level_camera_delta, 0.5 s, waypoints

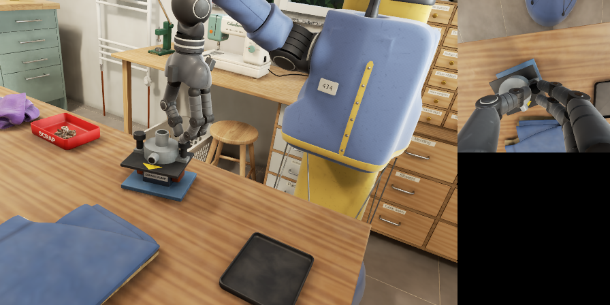R -64 332 715, -1 100 1, 78 1 -63, 9, tips 0 -16 177, 15 16 178, -15 15 178. Camera 1285, 5 46 88, 99 -11 0

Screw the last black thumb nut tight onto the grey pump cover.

R500500497500389499499t500500500i500500499m500500500
